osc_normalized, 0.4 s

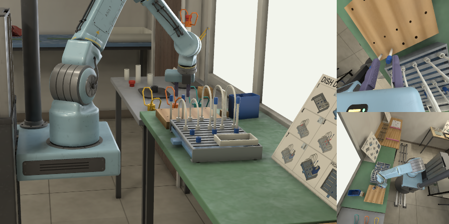R 479 295 101, 8 28 -96, 96 -28 0, 30. Base. Camera -33 -1624 538, 22 94 -25, 98 -22 2

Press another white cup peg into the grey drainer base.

[-0.019, 0.006, -0.101, 0.000, 0.000, 0.000, 0.18, 0.000, 0.000, 0.000]
